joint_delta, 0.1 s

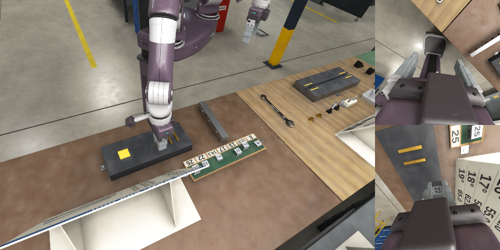R joints 61 44 13 88 1 35 -120, 281 -581 103, 1 0 -100, 85 -52 1, 23. L joints -33 8 11 108 0 53 32, 350 2 294, 0 0 -100, 0 -100 0, 94. Torso joints 792. Base. Camera 538 -946 700, -27 61 -74, 86 50 9

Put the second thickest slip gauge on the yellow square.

R566510495482493514442477 L500500500500499500500500 B500500500
